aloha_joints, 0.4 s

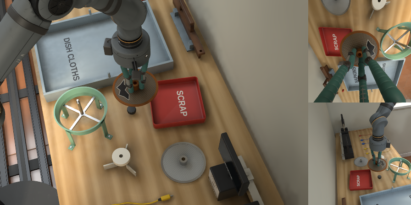R joints 33 -55 48 95 -11 44 -117, 564 65 169, -2 0 -100, -81 -59 1, 22. Torso joints 866. Camera 452 -657 1187, 12 53 -84, 96 -28 -4
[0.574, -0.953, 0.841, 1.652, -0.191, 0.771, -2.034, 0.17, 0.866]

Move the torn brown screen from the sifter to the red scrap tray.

[0.397, -0.666, 1.111, 1.236, -0.246, 0.930, -2.181, 0.12, 0.866]
